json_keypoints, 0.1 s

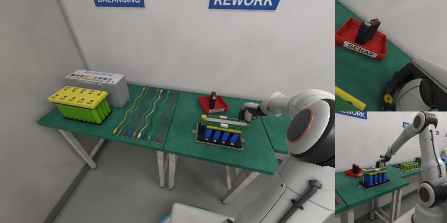R 673 -158 23, 0 0 -100, 100 -1 0, 17, tips 21 46 176, 34 84 179, 9 84 178, -14 57 86, -30 57 78. Base. Camera 23 174 626, 72 16 -67, 22 -98 0
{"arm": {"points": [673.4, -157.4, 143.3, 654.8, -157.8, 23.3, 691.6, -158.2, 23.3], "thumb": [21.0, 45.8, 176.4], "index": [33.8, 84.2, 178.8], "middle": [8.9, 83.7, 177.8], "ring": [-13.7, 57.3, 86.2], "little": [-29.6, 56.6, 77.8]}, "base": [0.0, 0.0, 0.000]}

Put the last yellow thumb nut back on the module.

{"arm": {"points": [673.3, -157.1, 148.8, 662.0, -157.7, 28.8, 684.2, -157.9, 28.7], "thumb": [22.3, 55.0, 174.1], "index": [33.1, 78.3, 176.9], "middle": [8.8, 81.2, 176.5], "ring": [-13.8, 58.3, 83.4], "little": [-29.6, 57.4, 75.8]}}
